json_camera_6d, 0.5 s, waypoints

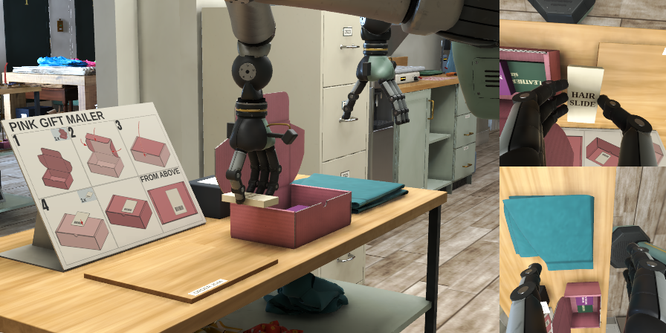R 305 -125 1918, 1 98 18, 83 10 -55, 126, tips 0 -75 145, 23 74 147, 0 74 147, -23 74 147. L 1 50 1507, -1 98 18, -58 14 -80, 44, tips 0 32 145, 23 -30 146, 0 -30 146, -23 -30 147. Camera 433, 0 -98 -18
{"right": {"position": [0.305, -0.125, 1.918], "rotation": [0.555, -0.155, 0.817, 0.832, 0.097, -0.547], "gripper": 0.126, "thumb": [0.000, -0.075, 0.145], "index": [0.023, 0.074, 0.147], "middle": [0.000, 0.074, 0.147], "ring": [-0.023, 0.074, 0.147]}, "left": {"position": [0.001, 0.050, 1.507], "rotation": [0.812, 0.118, -0.571, -0.583, 0.139, -0.801], "gripper": 0.044, "thumb": [0.000, 0.032, 0.145], "index": [0.023, -0.030, 0.146], "middle": [0.000, -0.030, 0.146], "ring": [-0.023, -0.030, 0.147]}}

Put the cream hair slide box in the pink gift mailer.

{"right": {"position": [0.305, -0.125, 1.918], "rotation": [0.555, -0.154, 0.817, 0.832, 0.097, -0.547], "gripper": 0.126, "thumb": [0.000, -0.075, 0.145], "index": [0.023, 0.074, 0.147], "middle": [0.000, 0.074, 0.147], "ring": [-0.023, 0.074, 0.147]}, "left": {"position": [0.068, 0.033, 1.625], "rotation": [0.829, 0.112, -0.548, -0.560, 0.145, -0.816], "gripper": 0.029, "thumb": [0.000, 0.010, 0.139], "index": [0.023, -0.017, 0.143], "middle": [0.000, -0.017, 0.144], "ring": [-0.023, -0.017, 0.144]}}
